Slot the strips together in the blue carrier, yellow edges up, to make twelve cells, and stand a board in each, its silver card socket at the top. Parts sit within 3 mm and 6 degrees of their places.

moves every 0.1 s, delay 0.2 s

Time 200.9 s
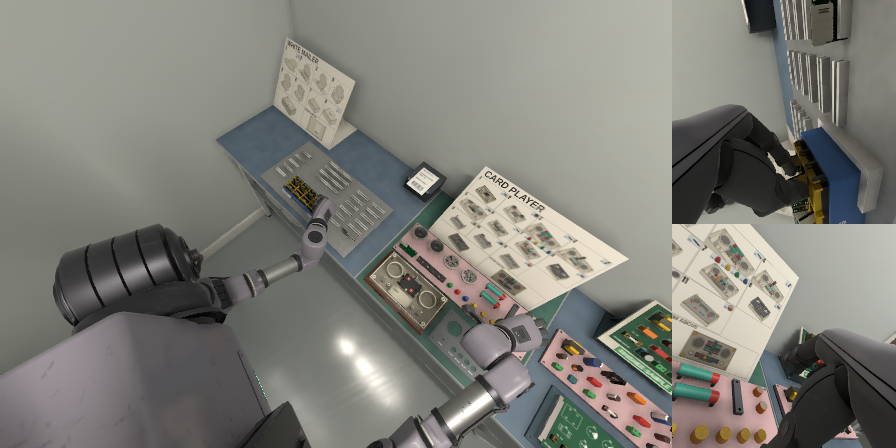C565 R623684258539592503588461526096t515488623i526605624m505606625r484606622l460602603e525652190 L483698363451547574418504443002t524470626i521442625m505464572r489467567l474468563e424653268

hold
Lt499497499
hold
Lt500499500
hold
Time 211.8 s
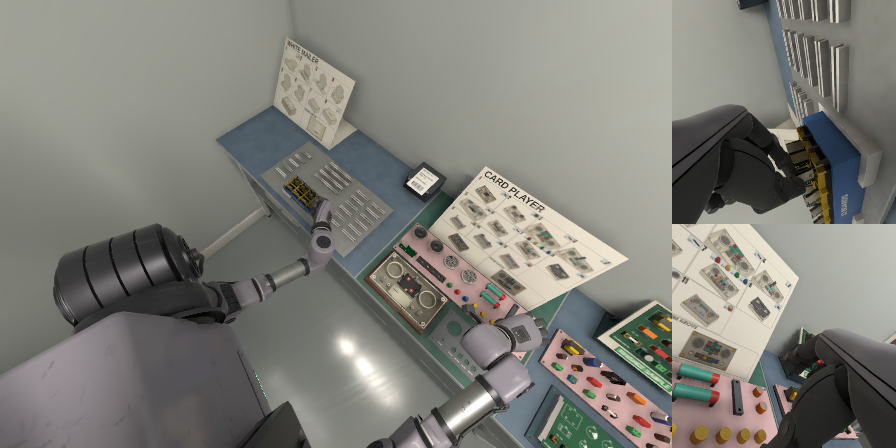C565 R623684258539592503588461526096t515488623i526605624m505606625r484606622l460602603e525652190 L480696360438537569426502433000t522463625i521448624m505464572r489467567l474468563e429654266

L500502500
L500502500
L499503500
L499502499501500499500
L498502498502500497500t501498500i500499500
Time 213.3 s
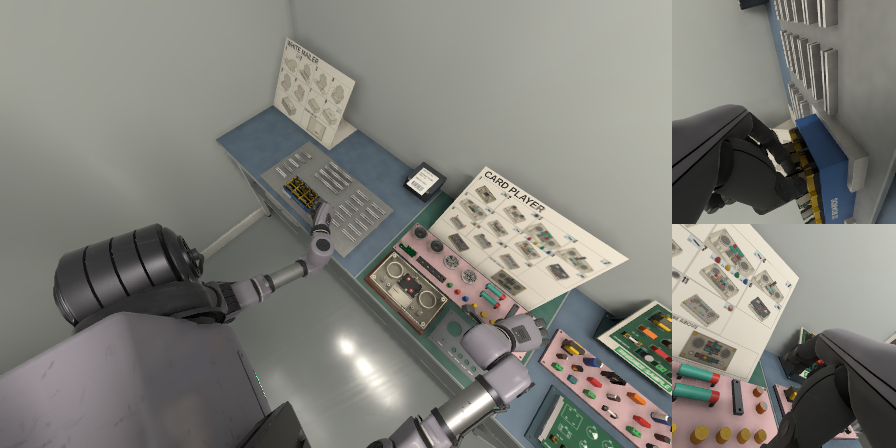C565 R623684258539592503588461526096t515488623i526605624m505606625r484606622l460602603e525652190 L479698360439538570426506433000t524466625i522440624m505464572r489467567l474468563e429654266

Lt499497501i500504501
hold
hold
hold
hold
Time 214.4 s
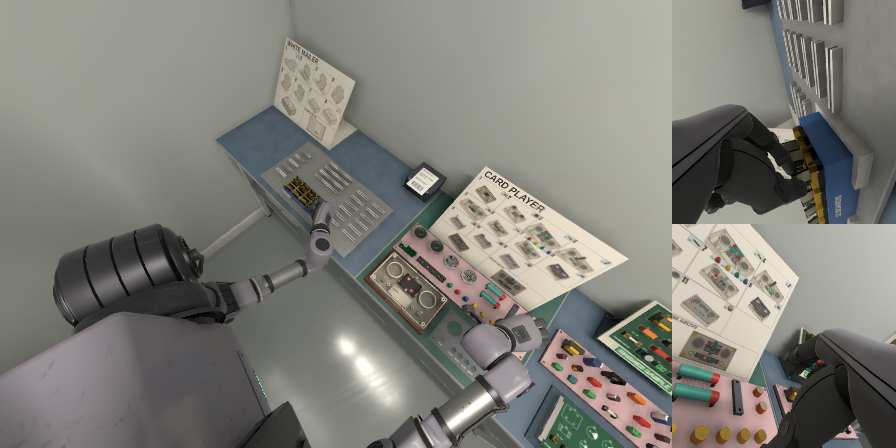C565 R623684258539592503588461526096t515488623i526605624m505606625r484606622l460602603e525652190 L479696359439538570426506433000t522465625i521443626m505464572r489467567l474468563e428654265

L502474501499499501500
L503468503498498503500
L504469503498497503500
L504473503498497503500
L503484501
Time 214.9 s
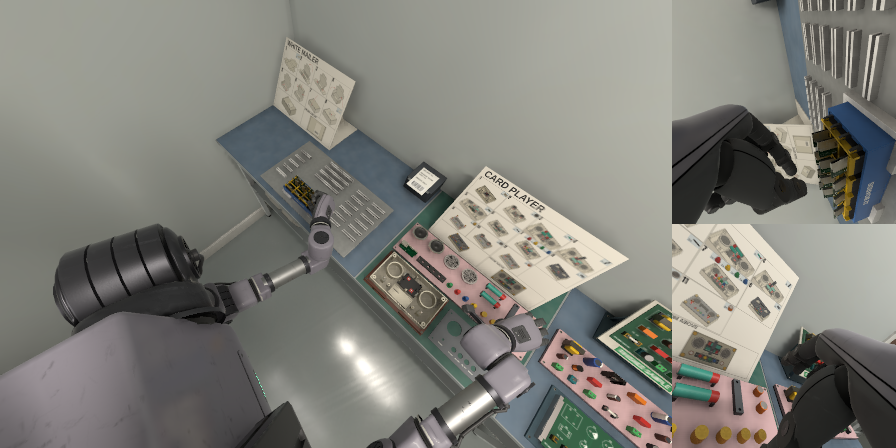C565 R623684258539592503588461526096t515488623i526605624m505606625r484606622l460602603e525652190 L480683360437538567428502431000t522465625i521443626m505464572r489467567l474468563e428654264

hold
L500500500
hold
L500499500t493502499i500497500m500501516r499493499l499496499
L500496496t493505499i501493500m500477550
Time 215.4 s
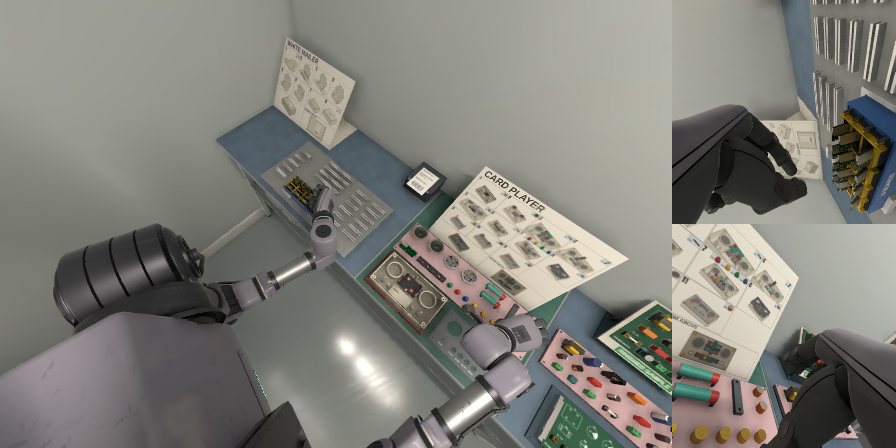C565 R623684258539592503588461526096t515488623i526605624m505606625r484606622l460602603e525652190 L481679360435538566429500430000t522465625i521443626m505464572r489467567l474468563e430654265

L499492491t494509499i501490500m500468550l499496499
L499486484t498511500i501489500m500464534r500498500l499498498
L499482478t499512500i501489500m500476509l500498498
L500479476t500512500i501489500m500485502
L500480477t500510500i501490500m500489500
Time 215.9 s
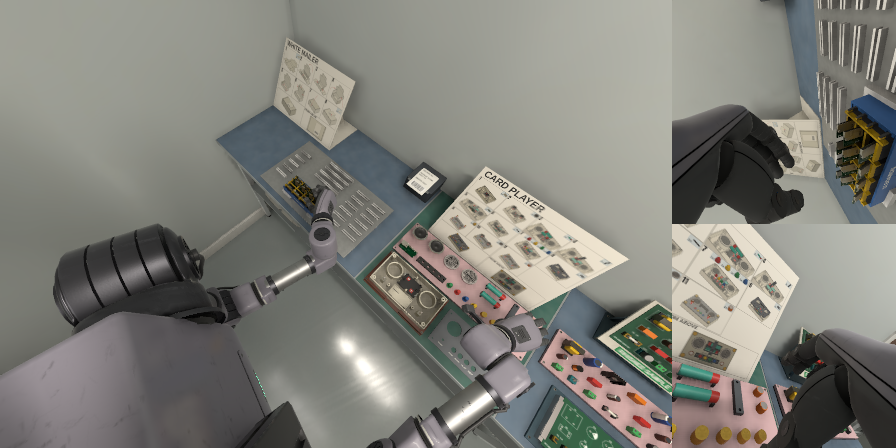C565 R623684258539592503588461526096t515488623i526605624m505606625r484606622l460602603e525652190 L480674355435538566429500430031t515476625i523430626m505431625r489460566l473463560e430654259

L500484482t500507500
L499488488
L499494494
Li500499500
hold
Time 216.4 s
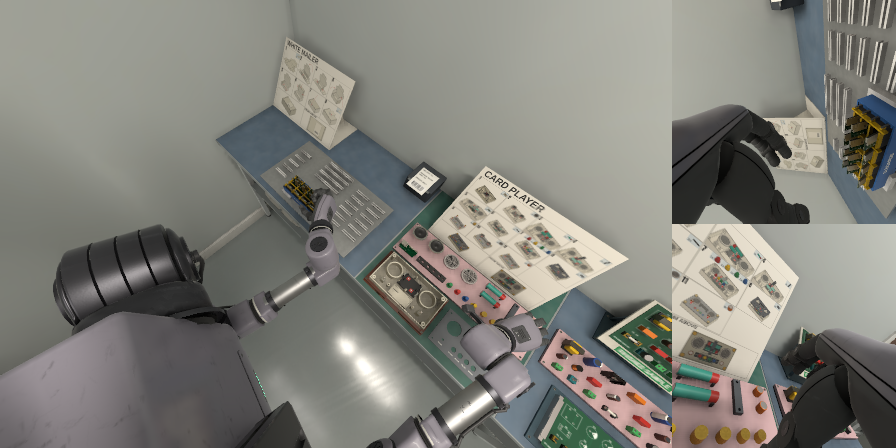C565 R623684258539592503588461526096t515488623i526605624m505606625r484606622l460602603e525652190 L480666346435538566429500430051t515487625i523420626m505420625r489460566l473462559e431653249

hold
hold
hold
hold
hold
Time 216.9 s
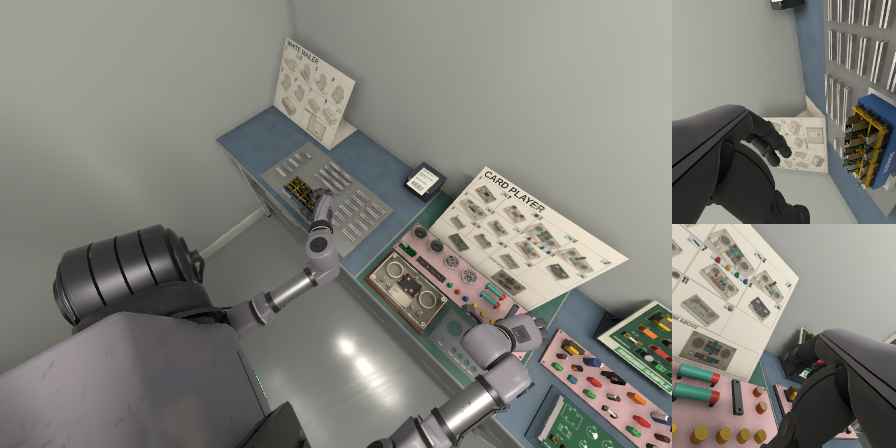C565 R623684258539592503588461526096t515488623i526605624m505606625r484606622l460602603e525652190 L480666346435537566429500430052t515487625i524420626m505420625r489460566l473462559e432653249

hold
hold
hold
hold
hold
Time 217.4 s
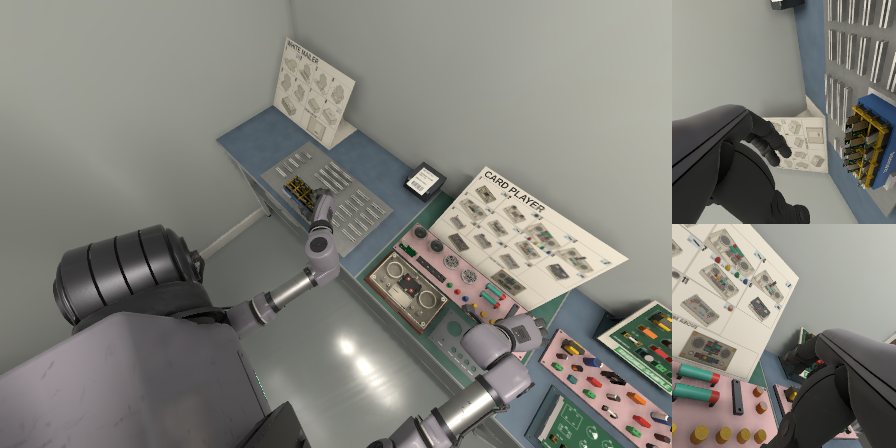C565 R623684258539592503588461526096t515488623i526605624m505606625r484606622l460602603e525652190 L480666346435537566429500430052t515487625i524420626m505420625r489460566l473462559e432653249

done
